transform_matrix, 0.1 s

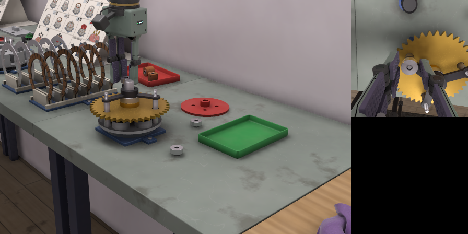R 558 -243 111, 0 0 -100, -3 -100 0, 31. Base. Camera -193 -908 417, 76 53 -38, 58 -81 1
matrix: 0.999 -0.033 -0.003 0.558 -0.033 -0.999 0.003 -0.243 -0.003 -0.003 -1.000 0.111; gripper: 0.031
base: 0.000 0.000 0.000

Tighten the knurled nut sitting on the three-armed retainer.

matrix: 0.894 0.448 0.005 0.558 0.448 -0.894 0.000 -0.243 0.004 0.002 -1.000 0.111
